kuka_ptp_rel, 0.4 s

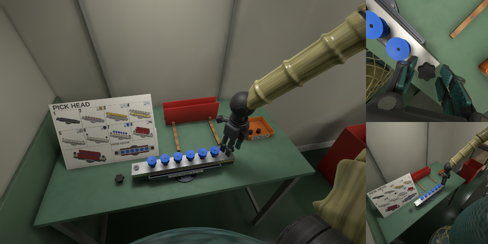R joints 154 45 -5 134 100 38 33, 487 -396 973, 0 0 -100, 28 -96 0, 50. Torso joints 724. Base. Head -22 44. Camera 126 -32 1577, 67 -27 -70, -38 -93 0

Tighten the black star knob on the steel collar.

PTP_REL {A1 0.50, A2 4.34, A3 1.95, A4 -0.01, A5 -2.29, A6 4.48, A7 -43.87}
